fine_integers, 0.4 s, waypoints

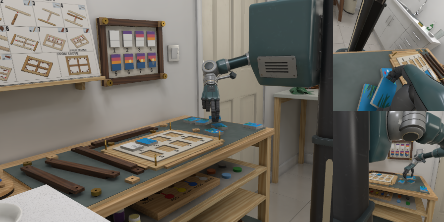R 441 -195 69, -1 0 -100, -60 80 0, 66, tips 15 6 125, 23 87 125, 7 87 126, -10 41 57, -22 41 52. Base. Camera -322 891 357, 68 -70 -19, -72 -69 -4
44056,-19535,6907,9938,-29718,-32,6556,1515,635,12452,2339,8689,12531,658,8693,12552,-984,4135,5702,-2189,4127,5161,0,0,0

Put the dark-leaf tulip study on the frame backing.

45586,-11936,6807,519,-31389,-126,5071,1588,1910,12437,2280,8030,12529,651,8053,12502,-984,4235,5602,-2189,4227,5061,19,-7,-2
